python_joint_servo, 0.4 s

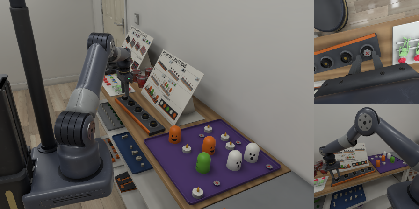R joints -64 61 48 0 71 49, 327 553 65, 0 0 -100, -26 96 0, 33. Torso joints 518. Base. Camera 108 -792 738, 26 84 -48, 96 -28 2
arm.servo_j([-1.122, 1.062, 0.838, -0.004, 1.239, 0.857])
arm.gripper.move(0.033)
torso.move(0.518)
base.move(0.000, 0.000, 0.000)

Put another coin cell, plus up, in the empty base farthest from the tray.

arm.servo_j([-1.014, 0.906, 1.013, -0.003, 1.219, 0.750])
